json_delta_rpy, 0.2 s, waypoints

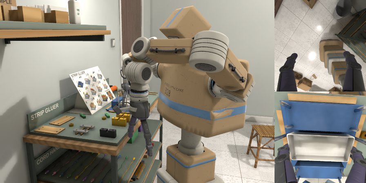R 70 -649 861, 0 0 -100, 67 74 0, 126, tips 0 -86 139, 0 87 138. L 391 219 994, 0 0 -100, 0 -100 0, 126, tips 0 75 146, 0 -74 147. Base. Camera 712 891 1354, -41 -88 -24, -90 43 -1

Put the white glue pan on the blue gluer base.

{"right": {"position": {"x": -0.1, "y": 0.1, "z": -4.6}, "thumb": {"thumb_x": 0.0, "thumb_y": 19.7, "thumb_z": 8.4}, "index": {"index_x": 0.0, "index_y": -30.7, "index_z": 10.7}}, "left": {"position": {"x": 0.0, "y": 0.1, "z": 0.0}, "rotation": {"roll": 0.0, "pitch": -0.1, "yaw": 0.0}}}
